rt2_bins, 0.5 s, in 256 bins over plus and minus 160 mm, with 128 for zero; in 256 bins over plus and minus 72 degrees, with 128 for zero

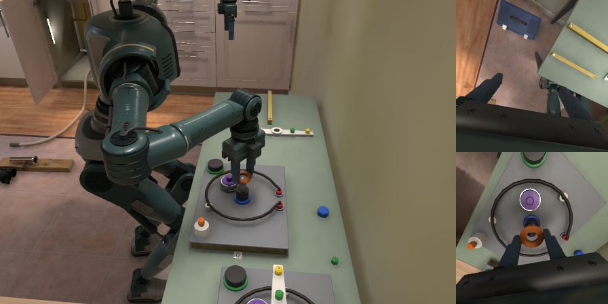R 305 -375 128, 0 0 -100, 80 60 1, 44. L 387 402 250, 0 0 -100, 0 -100 0, 110. Base. Camera 155 -1099 741, 12 80 -59, 99 -15 0

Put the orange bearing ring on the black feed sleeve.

0 128 128 100 128 128 128 172 128 128 128 128 128 128 0 128 128 128
